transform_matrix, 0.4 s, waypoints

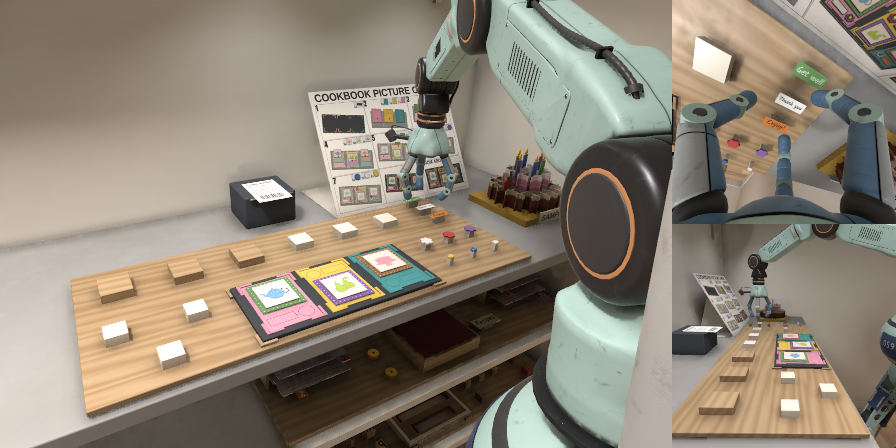R 479 -453 74, -1 0 -100, -26 -96 0, 69, tips 0 -43 146, 37 21 146, -37 22 146. Base. Camera -57 387 460, 62 -65 -44, -71 -70 2
matrix: 0.965 -0.263 -0.005 0.479 -0.263 -0.965 0.000 -0.453 -0.005 0.001 -1.000 0.074; gripper: 0.069; thumb: 0.000 -0.043 0.146; index: 0.037 0.021 0.146; middle: -0.037 0.022 0.146
base: 0.000 0.000 0.000

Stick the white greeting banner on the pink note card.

matrix: 0.967 -0.255 -0.005 0.479 -0.255 -0.967 -0.001 -0.452 -0.005 0.002 -1.000 0.058; gripper: 0.045; thumb: 0.000 -0.029 0.147; index: 0.026 0.015 0.146; middle: -0.026 0.015 0.146
